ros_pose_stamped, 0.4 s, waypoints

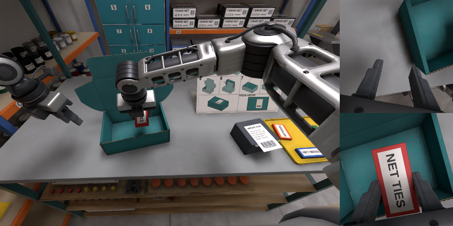R 492 -9 134, 33 -3 -94, -8 -100 1, 48. L 496 213 163, 15 -19 -97, -52 -85 9, 40. Base. Head -15 45. Camera 119 -21 500, 68 -18 -71, -26 -97 0
right_pose: {position: {x: 0.4919, y: -0.0093, z: 0.1336}, orientation: {x: 0.985, y: -0.037, z: 0.170, w: 0.009}}
right_gripper: {position: 0.0476}
left_pose: {position: {x: 0.4963, y: 0.2131, z: 0.1625}, orientation: {x: 0.956, y: -0.265, z: 0.097, w: 0.075}}
left_gripper: {position: 0.0400}
base: {forward: 0.0000, left: 0.0000, turn_left: 0.000}
head: {pan: -0.260, tilt: 0.784}

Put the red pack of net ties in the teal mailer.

right_pose: {position: {x: 0.5125, y: 0.0661, z: 0.0923}, orientation: {x: 0.985, y: -0.009, z: 0.174, w: 0.003}}
right_gripper: {position: 0.0377}
left_pose: {position: {x: 0.4958, y: 0.2133, z: 0.1614}, orientation: {x: 0.956, y: -0.266, z: 0.097, w: 0.075}}
base: {forward: 0.0000, left: -0.0001, turn_left: 0.000}
